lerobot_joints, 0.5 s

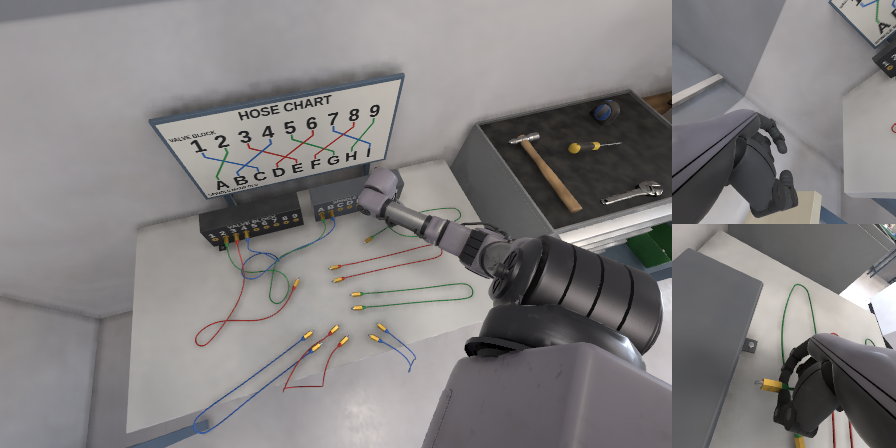R joints -6 34 83 25 -93 151, 307 -548 40, 30 13 -95, -85 -42 -32, 0, tips 15 35 108, 22 54 110, 5 45 63, -12 43 56, -28 40 51. L joints -25 15 140 0 -50 0, 406 311 296, 48 15 -86, -87 21 -45, 12, tips 16 -28 108, 23 -66 109, 5 -43 74, -11 -40 66, -27 -38 59. Torso joints 601. Base. Head -58 62. Camera 194 -55 896, 25 -40 -88, -85 -52 0
{"right_j1.pos": -6.4, "right_j2.pos": 34.2, "right_j3.pos": 83.0, "right_j4.pos": 25.2, "right_j5.pos": -93.2, "right_j6.pos": 150.9, "right_grip.pos": 0, "right_thumb_x.pos": 14.8, "right_thumb_y.pos": 34.8, "right_thumb_z.pos": 108.0, "right_index_x.pos": 21.5, "right_index_y.pos": 54.2, "right_index_z.pos": 109.7, "right_middle_x.pos": 5.0, "right_middle_y.pos": 44.9, "right_middle_z.pos": 62.7, "right_ring_x.pos": -11.8, "right_ring_y.pos": 42.9, "right_ring_z.pos": 55.5, "right_little_x.pos": -27.8, "right_little_y.pos": 40.2, "right_little_z.pos": 51.0, "left_j1.pos": -25.1, "left_j2.pos": 15.4, "left_j3.pos": 140.0, "left_j4.pos": 0.1, "left_j5.pos": -49.8, "left_j6.pos": 0.2, "left_grip.pos": 12, "left_thumb_x.pos": 15.8, "left_thumb_y.pos": -27.7, "left_thumb_z.pos": 107.9, "left_index_x.pos": 22.6, "left_index_y.pos": -65.8, "left_index_z.pos": 109.3, "left_middle_x.pos": 5.0, "left_middle_y.pos": -43.2, "left_middle_z.pos": 73.9, "left_ring_x.pos": -11.3, "left_ring_y.pos": -39.8, "left_ring_z.pos": 65.9, "left_little_x.pos": -27.1, "left_little_y.pos": -37.7, "left_little_z.pos": 59.2, "t1.pos": 601.5, "forward.pos": 0.0, "left.pos": 0.0, "turn_left.pos": 0.0, "pan.pos": -58.3, "tilt.pos": 62.1}

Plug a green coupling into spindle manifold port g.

{"right_j1.pos": -5.3, "right_j2.pos": 34.1, "right_j3.pos": 81.6, "right_j4.pos": 24.8, "right_j5.pos": -93.0, "right_j6.pos": 150.2, "right_grip.pos": 0, "right_thumb_x.pos": 17.8, "right_thumb_y.pos": 41.7, "right_thumb_z.pos": 105.0, "right_index_x.pos": 21.5, "right_index_y.pos": 48.3, "right_index_z.pos": 105.8, "right_middle_x.pos": 5.0, "right_middle_y.pos": 45.0, "right_middle_z.pos": 62.7, "right_ring_x.pos": -11.8, "right_ring_y.pos": 42.9, "right_ring_z.pos": 56.1, "right_little_x.pos": -27.5, "right_little_y.pos": 40.3, "right_little_z.pos": 50.9, "left_j1.pos": -25.1, "left_j2.pos": 15.4, "left_j3.pos": 140.0, "left_j4.pos": 0.2, "left_j5.pos": -49.8, "left_j6.pos": 0.2, "left_grip.pos": 12, "left_thumb_x.pos": 15.8, "left_thumb_y.pos": -27.5, "left_thumb_z.pos": 107.9, "left_index_x.pos": 23.2, "left_index_y.pos": -65.8, "left_index_z.pos": 109.3, "left_middle_x.pos": 5.0, "left_middle_y.pos": -43.2, "left_middle_z.pos": 73.7, "left_ring_x.pos": -11.4, "left_ring_y.pos": -39.7, "left_ring_z.pos": 65.8, "left_little_x.pos": -27.4, "left_little_y.pos": -37.9, "left_little_z.pos": 59.0, "t1.pos": 601.5, "forward.pos": 0.0, "left.pos": -0.1, "turn_left.pos": 0.0, "pan.pos": -58.3, "tilt.pos": 62.1}
